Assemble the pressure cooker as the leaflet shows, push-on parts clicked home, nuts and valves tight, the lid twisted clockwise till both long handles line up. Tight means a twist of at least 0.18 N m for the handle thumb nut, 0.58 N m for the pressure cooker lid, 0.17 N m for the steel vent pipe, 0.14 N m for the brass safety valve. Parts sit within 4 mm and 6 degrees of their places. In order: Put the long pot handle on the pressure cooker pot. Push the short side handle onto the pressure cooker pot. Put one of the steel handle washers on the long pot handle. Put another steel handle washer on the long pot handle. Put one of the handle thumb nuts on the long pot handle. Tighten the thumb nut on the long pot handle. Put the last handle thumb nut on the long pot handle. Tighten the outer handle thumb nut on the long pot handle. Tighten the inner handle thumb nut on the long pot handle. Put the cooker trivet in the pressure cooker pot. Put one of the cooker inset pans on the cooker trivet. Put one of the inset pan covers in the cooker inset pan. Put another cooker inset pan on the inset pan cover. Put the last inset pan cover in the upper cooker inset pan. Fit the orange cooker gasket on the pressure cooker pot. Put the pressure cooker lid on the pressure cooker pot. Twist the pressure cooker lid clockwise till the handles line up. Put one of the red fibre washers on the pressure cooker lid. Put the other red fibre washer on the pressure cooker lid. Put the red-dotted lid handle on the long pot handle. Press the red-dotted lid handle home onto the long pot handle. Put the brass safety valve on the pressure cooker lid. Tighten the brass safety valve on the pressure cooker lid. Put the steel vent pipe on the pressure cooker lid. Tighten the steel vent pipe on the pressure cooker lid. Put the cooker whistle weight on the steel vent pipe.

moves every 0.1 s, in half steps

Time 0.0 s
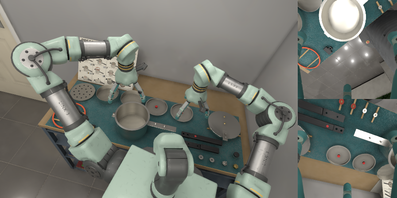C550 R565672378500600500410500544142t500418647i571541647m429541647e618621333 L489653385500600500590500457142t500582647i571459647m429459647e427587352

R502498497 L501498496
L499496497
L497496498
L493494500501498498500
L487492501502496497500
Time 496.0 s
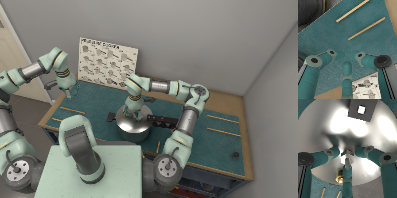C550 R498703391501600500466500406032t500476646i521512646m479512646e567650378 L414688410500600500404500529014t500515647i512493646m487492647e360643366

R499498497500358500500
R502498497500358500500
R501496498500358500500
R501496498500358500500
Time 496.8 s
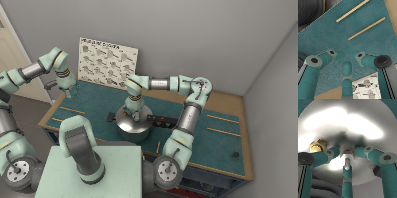C550 R498703391500600500599500484032t500476646i521512646m479512646e567638377 L414688410500600500404500529014t500515647i512493646m487492647e360643366

R502496497500358500500
R502496497500358500500
R501498498500360500500
R499498497500360500500
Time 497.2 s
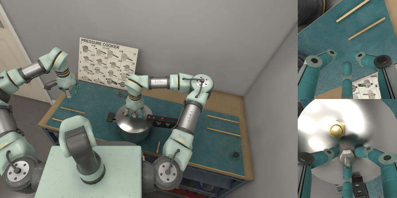C550 R498703391500600500576500565032t500476646i521512646m479512646e566633376 L414688410500600500404500529014t500515647i512493646m487492647e360643366

R501498498500358500500
R501498498500360500500
R501498498500378500500
R501498498500406500500
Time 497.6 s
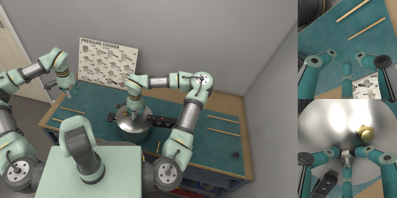C550 R498703391500600500505500600032t500476646i521512646m479512646e565629376 L414688410500600500404500529014t500515647i512493646m487492647e360643366

R501498498500442500500
R501498498500472500500
R499496497
hold
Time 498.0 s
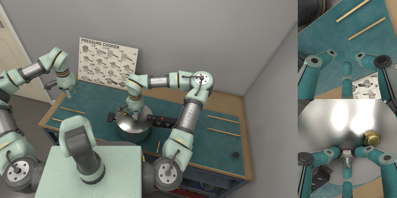C550 R498703391500600500486500599032t500476646i521512646m479512646e565628375 L414688410500600500404500529014t500515647i512493646m487492647e360643366

hold
Rt500502500i498499500m501499500
Rt500505500i496498500m503498500
hold
Rt500504500i496498500m503498500
